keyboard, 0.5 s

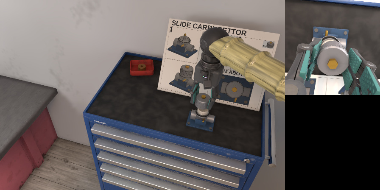R 208 646 679, 0 100 0, -86 0 51, 50. Base. Camera 762, -1 68 74, 100 1 0

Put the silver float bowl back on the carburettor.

> d5 f13 s1 q30 x10
